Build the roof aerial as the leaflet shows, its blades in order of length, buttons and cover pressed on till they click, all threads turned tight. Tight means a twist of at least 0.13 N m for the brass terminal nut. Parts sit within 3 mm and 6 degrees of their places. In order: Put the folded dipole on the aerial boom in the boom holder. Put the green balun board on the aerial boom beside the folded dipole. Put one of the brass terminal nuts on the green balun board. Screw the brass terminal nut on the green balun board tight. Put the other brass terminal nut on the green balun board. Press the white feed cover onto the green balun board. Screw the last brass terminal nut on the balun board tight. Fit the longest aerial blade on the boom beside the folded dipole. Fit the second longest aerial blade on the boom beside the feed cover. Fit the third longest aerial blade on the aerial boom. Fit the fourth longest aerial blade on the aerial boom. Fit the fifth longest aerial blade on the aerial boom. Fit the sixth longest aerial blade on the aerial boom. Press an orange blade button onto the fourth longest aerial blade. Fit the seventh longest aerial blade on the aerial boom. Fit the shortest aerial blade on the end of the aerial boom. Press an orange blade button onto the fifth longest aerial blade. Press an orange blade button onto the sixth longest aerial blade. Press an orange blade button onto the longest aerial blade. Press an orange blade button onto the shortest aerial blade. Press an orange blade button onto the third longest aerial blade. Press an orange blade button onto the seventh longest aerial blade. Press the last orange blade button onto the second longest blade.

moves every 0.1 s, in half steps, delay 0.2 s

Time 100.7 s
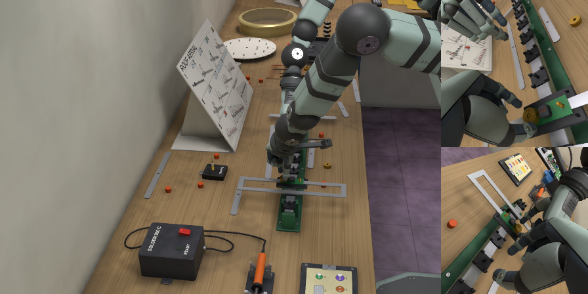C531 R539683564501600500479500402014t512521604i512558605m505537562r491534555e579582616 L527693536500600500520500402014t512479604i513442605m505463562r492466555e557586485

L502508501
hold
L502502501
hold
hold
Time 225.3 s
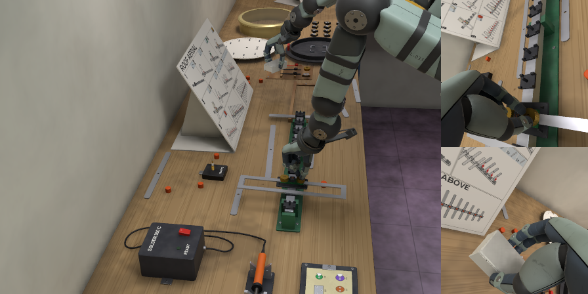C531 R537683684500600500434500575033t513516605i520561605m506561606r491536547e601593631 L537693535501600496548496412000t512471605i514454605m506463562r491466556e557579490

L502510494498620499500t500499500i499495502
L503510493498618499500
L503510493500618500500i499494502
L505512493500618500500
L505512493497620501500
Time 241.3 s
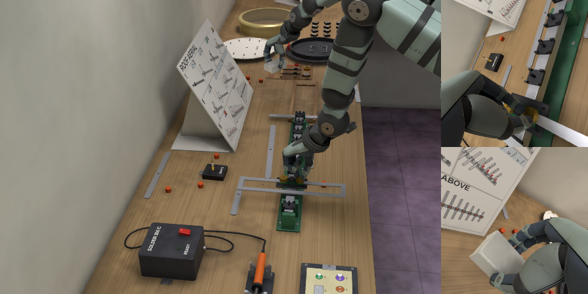C531 R537683684500600500434500575032t513516605i520561605m505561605r491536547e601593631 L537693534503600498576496435000t513470605i513453605m506463562r491466556e561577497

L504512495499596497500i500496501
L506512496499610497500i499495501
L508512497498618499500t499499499i499494501e475542486
L510512495498622499500
L510510495498620499500i499494501
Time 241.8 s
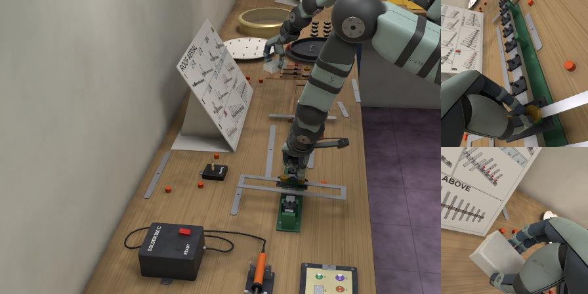C531 R537683684500600500434500575032t513516605i520561605m505561605r491536547e601593631 L536693534499600496509496400000t513470605i514454605m506463562r491466556e555581488

L511510494498618499500i499495502
L512510492498620499500
L509510493498620499500
L509508493497594497500
L507498492498546499500t494495499
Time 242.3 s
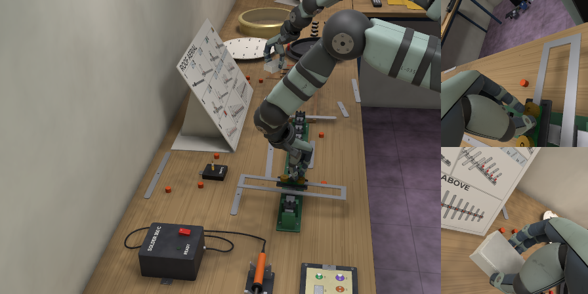C531 R537683684500600500434500575032t513516605i520561605m505561605r491536547e601593631 L536693535494600498422494438004t516473605i513450606m506463562r491466556e553592494

L506494496500488500500
L503494499500432500500t493493499i500500499
L501496498500396500500t496497499i500501499
L501498496500386500500t499500500i501502499
L501498496500410500500t501502500i500502500
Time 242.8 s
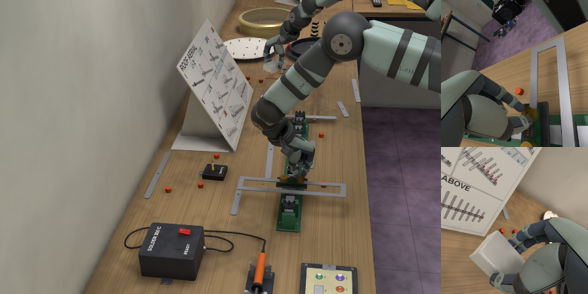C531 R537683684500600500434500575032t513516605i520561605m505561605r491536547e601593631 L537692534495600497417494444000t512469604i513449606m506463562r491466556e554594497

L501498498502458501500
Li500501500
L501500498500500500500t501500500
hold
hold
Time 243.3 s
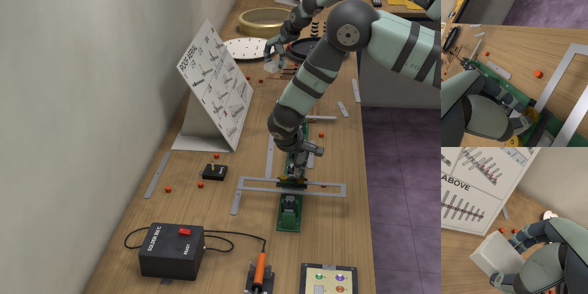C531 R537683684500600500434500575032t513516605i520561605m505561605r491536547e601593631 L537692534497600496456495410000t512470604i513451606m506463562r491466556e554586490

hold
hold
L501498498
hold
hold
hold
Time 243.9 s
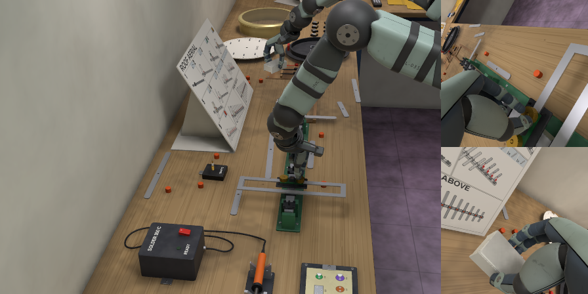C531 R537683684500600500434500575032t513516605i520561605m505561605r491536547e601593631 L537692534497600496456495410000t513470604i513451605m506463562r491466556e554586490

L501498496502464501500t500504500i499496500
L501498498506426500500t500508500i499493500
L503498497509414499500t500509500i499492500e498484467
L503498497507418498500t500506500
L501498496504448501500i500497500
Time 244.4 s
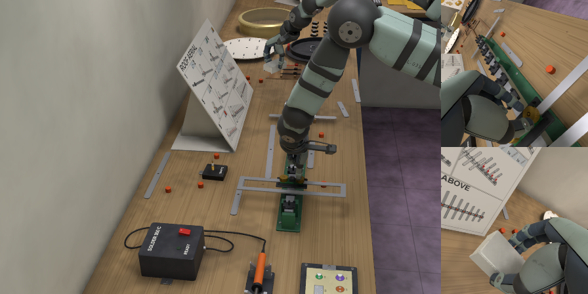C531 R537683684500600500434500575032t513516605i520561605m505561605r491536547e601593631 L537692534499600498489498401007t512475604i513447605m506463562r491466556e554583487

L501500498
L500504500500498500500
L501506498
L501508496
L501508496
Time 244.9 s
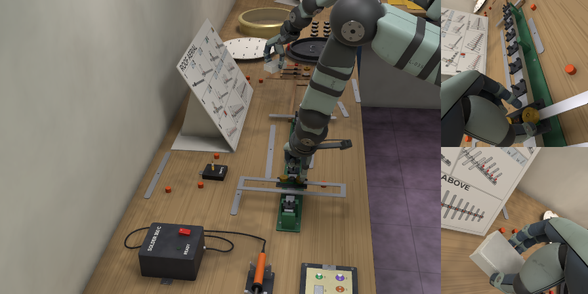C531 R537683684500600500434500575032t513516605i520561605m505561605r491536547e601593631 L537693534499600500521500402014t512479604i513443605m506463562r491466556e554581484

L503508499
L503508499
L501506498
hold
hold
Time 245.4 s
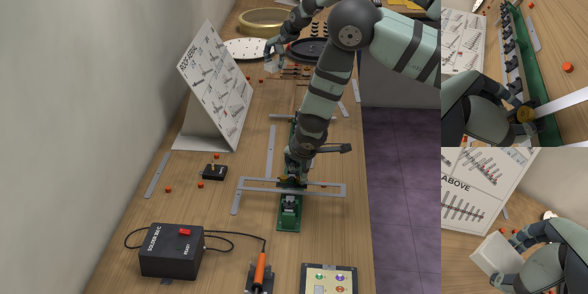C531 R537683684500600500434500575032t513516605i520561605m505561605r491536547e601593631 L537695534500600500520500402014t512479604i513443605m506463562r491466556e553584485

L503500497
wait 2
Lt500499500i500502500
Lt500495500i500505500
Li500505500
Li500505500
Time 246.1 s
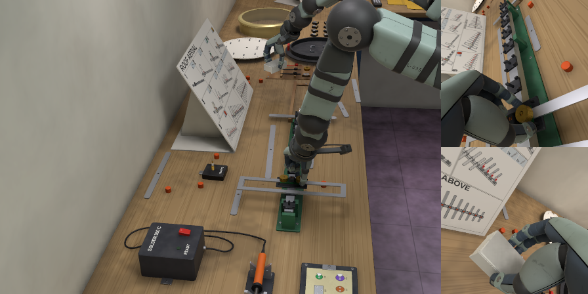C531 R537683684500600500434500575032t513516605i520561605m505561605r491536547e601593631 L537696534499600500520500402013t512478604i513444605m506463562r491466556e553584485

Lt500499500i500500499
Lt501488496i502514495r500500499
Lt503476490i505526488m500500497r500500497
Lt505467484i507534482
Li507533482
Lt505468484m500500497r500500498
Lr500500498
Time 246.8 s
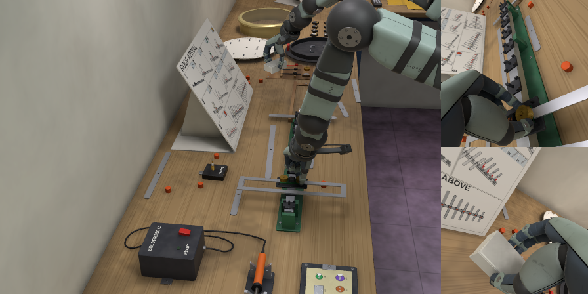C531 R537683684500600500434500575032t513516605i520561605m505561605r491536547e601593631 L537696534499600500520500402006t512474604i513448605m506463560r491466553e553584485

Lt505467483m500500497r500500498
Lr500500498
Lm500500498r500499498
hold
Lm500500498r500499498
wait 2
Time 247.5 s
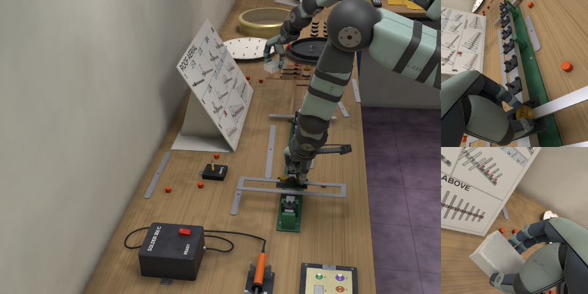C531 R537683684500600500434500575032t513516605i520561605m505561605r491536547e601593631 L537695534499600500520500402006t512474604i513449605m506463555r491465549e553584485

L501498498500514500500m500499499r500499499
L503498499500526500500
L503500499500530500500
L503498499500530500500
L503498497500532500500
L503498497500532500500
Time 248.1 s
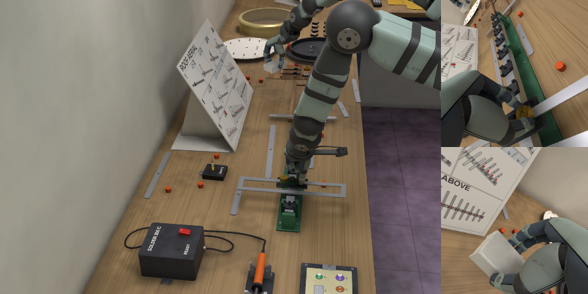C531 R537683684500600500434500575032t513516605i520561605m505561605r491536547e601593631 L537696534499600500505500400006t514474604i513449605m506462553r491464547e552585485

L503498497500530500500
L505498498500530500500
L505498498500532500500
L505498498500532500500t499468484
L505498498500530500500
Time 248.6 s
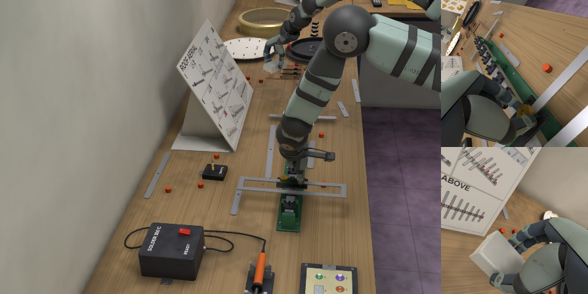C531 R537683684500600500434500575032t513516605i520561605m505561605r491536547e601593631 L537696534499600500477500403006t517473604i513448605m506462553r491464547e552587486

L505498498501530498500t497469484
L505498498501520498500
hold
Rt503527492m500488496
hold
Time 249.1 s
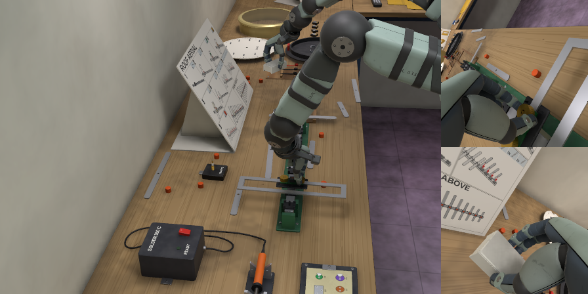C531 R537683684500600500434500575032t513516605i520561605m505561605r491536547e601592631 L537696534499600500453500412006t518473604i513448605m506462553r491464547e551590488

L503498497t496469483
hold
hold
Lt495469484i507533481
Lt496473487i506529485
L503498497500498500500t497488496i502513495
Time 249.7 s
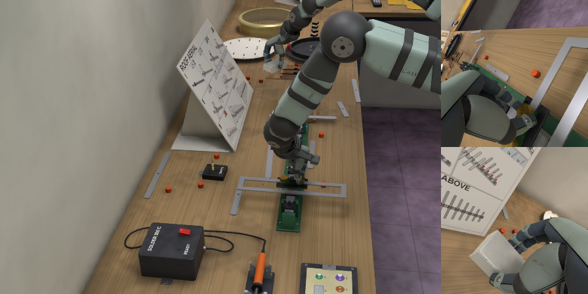C531 R537683684500600500434500575032t513516605i520561605m505561605r491536547e601592631 L537696534499600500452500412005t518473604i513448605m506462553r491464547e551591488

L505498498500494500500t501500500i500499500
L505498498500492500500
L503498497500488500500t500501500
L503500499500466500500i500500499
L501500498500442500500t500502500i500499500
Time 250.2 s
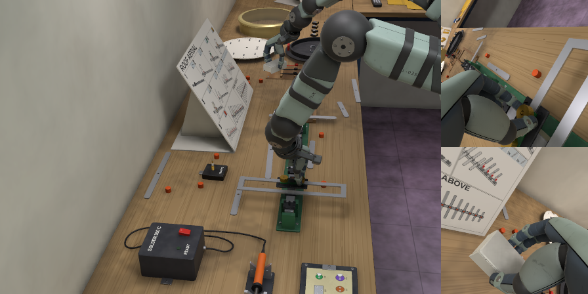C531 R537683684500600500434500575032t513516605i520561605m505561605r491536547e601593631 L537696534500600500455500411008t518475604i513446605m506462553r491464547e551590488

L501498498499422502500t500503499i500496500
L501498496499416502500i500497500
L501496496502442501500
L501498498502476501500t501501500
Lt501500500
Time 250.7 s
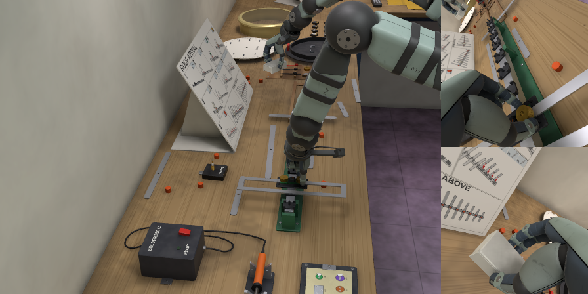C531 R537683684500600500434500575032t513516605i520561605m505561605r491536547e601593631 L537696534499600500509500400013t517478603i513443605m506462553r491464547e553585485

L501500498500500500500
Lt496501501m499502507r500502506
Lt495498501i500503500m499502509r500502508
hold
Lt498496500i500504500
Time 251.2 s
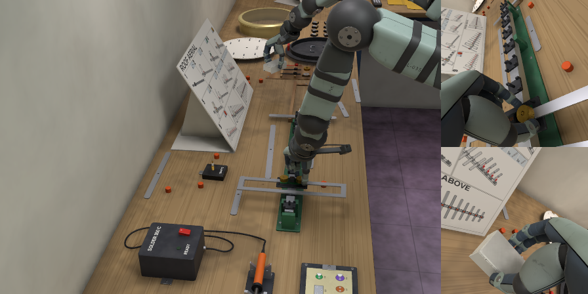C531 R537683684500600500434500575032t513516605i520561605m505561605r491536547e601593631 L537695534499600500520500402014t517479604i513443605m506463554r491465548e553584485

Lt499496500i500504500
Lt500496500i500504500
Lt500501500i500501500
Lt501490497i502510497
Lt502477491i504522490m500500498r500500498
Lt504466483i506532482m500500497
Lt504468484r500500498
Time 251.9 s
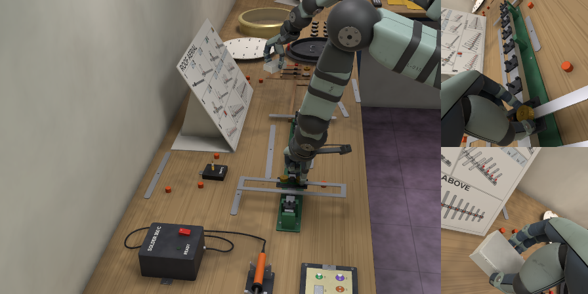C531 R537683684500600500434500575032t513516605i520561605m505561605r491536547e601593631 L537695534499600500520500402008t513476604i513447605m505464562r491466555e553584485

Lm500500497r500500498
Lt507469485i505530483r500500498
Lm500500497r500500498
Lr500500498
hold
Lt507469484m500500498r500499498
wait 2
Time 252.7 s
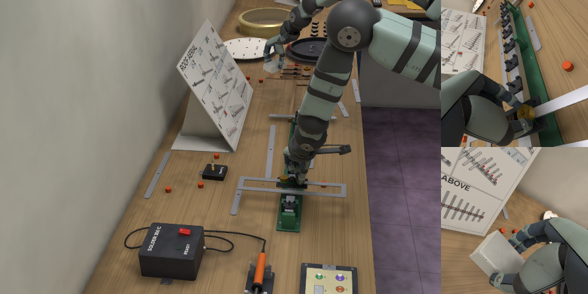C531 R537683684500600500434500575032t513516605i520561605m505561605r491536547e601593631 L537696534499600500520501402004t511473604i513449604m505464556r491466551e553584485

L505498498500512500500t508469484m500499499r500499498
L508498497500526500500
L508498497500532500500
L507498498500532500500
L507498498500532500500
L508498497500532500500
